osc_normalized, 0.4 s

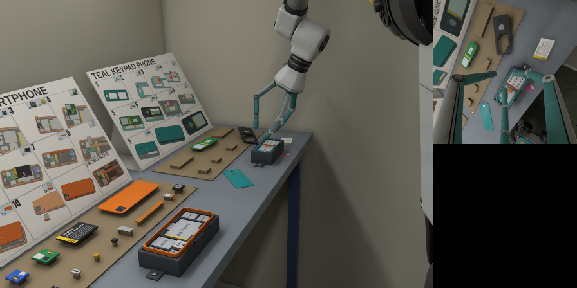R 265 -745 70, 41 -12 -90, -86 27 -43, 46, tips 0 -29 200, 26 15 200, -25 14 200. Base. Camera 204 380 431, 17 -93 -33, -99 -17 -4

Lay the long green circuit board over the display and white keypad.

[0.352, -0.056, 0.044, -0.111, -0.171, -0.712, 0.47, 0.000, 0.000, 0.000, 0.000, 0.000, 0.000, 0.000, 0.000, 0.000, 0.000, 0.000, 0.000]
